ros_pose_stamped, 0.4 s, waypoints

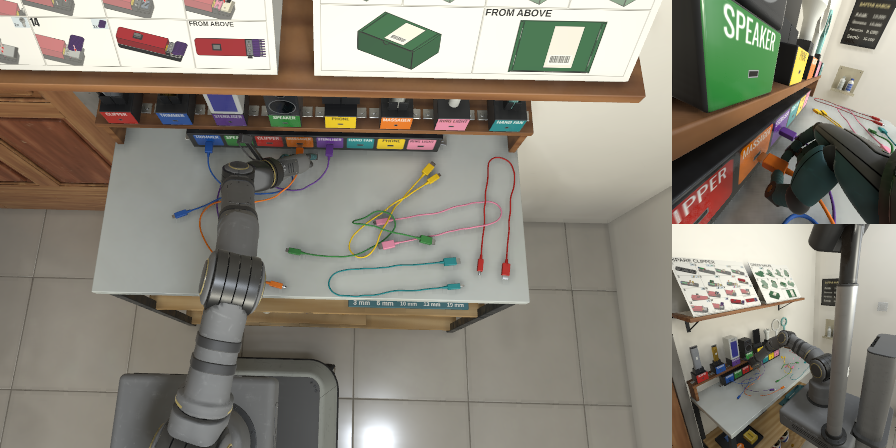R 667 -117 26, 54 -3 -84, 6 -100 8, 6, tips 15 25 91, 15 50 92, 5 38 52. Base. Camera 166 -216 1145, 29 1 -96, 3 -100 0
pose: {position: {x: 0.6673, y: -0.1174, z: 0.0264}, orientation: {x: 0.958, y: 0.040, z: 0.281, w: 0.029}}
gripper: {position: 0.0064}
thumb: {thumb_x: 0.0152, thumb_y: 0.0248, thumb_z: 0.0911}
index: {index_x: 0.0150, index_y: 0.0497, index_z: 0.0918}
middle: {middle_x: 0.0052, middle_y: 0.0379, middle_z: 0.0517}
base: {forward: 0.0000, left: 0.0000, turn_left: 0.000}

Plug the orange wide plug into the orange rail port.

pose: {position: {x: 0.6702, y: -0.1172, z: 0.0259}, orientation: {x: 0.958, y: 0.040, z: 0.281, w: 0.030}}
gripper: {position: 0.0000}
thumb: {thumb_x: 0.0159, thumb_y: 0.0350, thumb_z: 0.0863}
index: {index_x: 0.0165, index_y: 0.0406, index_z: 0.0868}
middle: {middle_x: 0.0051, middle_y: 0.0379, middle_z: 0.0516}
base: {forward: 0.0000, left: -0.0001, turn_left: 0.000}
